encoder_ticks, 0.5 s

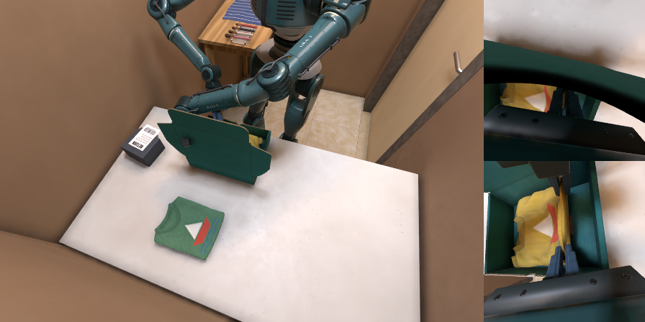R joints 69 31 -112 109 -151 43 -101, 408 -15 72, 37 43 -83, 50 -84 -21, 7. L joints 73 -2 -104 50 77 -80 79, 524 30 73, 1 23 -97, 37 -91 -21, 7. Torso joints 504. Base. Camera 761 485 832, -34 -36 -87, -68 73 -4
2830,2405,772,3287,326,2535,900,7,2880,2024,861,2613,2922,1142,2944,7,504,0,0,2048

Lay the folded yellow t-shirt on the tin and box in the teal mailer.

2828,2408,756,3271,309,2553,886,4,2858,2005,875,2574,2911,1194,2931,7,504,0,0,2048
